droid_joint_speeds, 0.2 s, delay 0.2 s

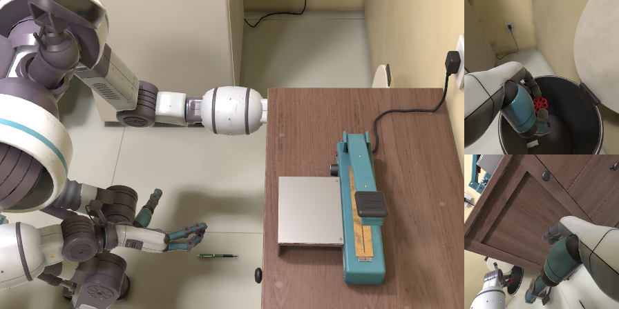R joints -16 11 -20 140 -17 -14 100, 362 -6 600, 52 83 -22, 79 -56 -24, 119, tips 21 -14 152, 30 130 154, 6 130 155. L joints 45 21 -4 86 -18 -71 106, 758 492 370, 44 -1 -90, -3 -100 0, 18, tips 25 -31 134, 26 -83 135, 9 -56 79. Torso joints 220. Camera 616 -901 1879, -8 64 -76, 100 6 -5

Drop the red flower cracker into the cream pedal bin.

[0.00, 0.00, 0.00, 0.00, 0.00, 0.00, 0.00, 0.00, 0.000, 0.000, 0.000, 0.000, 0.000, 0.000, 0.000, 0.000, 0.000, 0.01, 0.00, 0.00, -0.02, 0.00, 0.01, 0.00, 0.97, 0.001, 0.005, 0.000, -0.003, -0.007, 0.002, 0.000, 0.000, 0.000, 0.000]
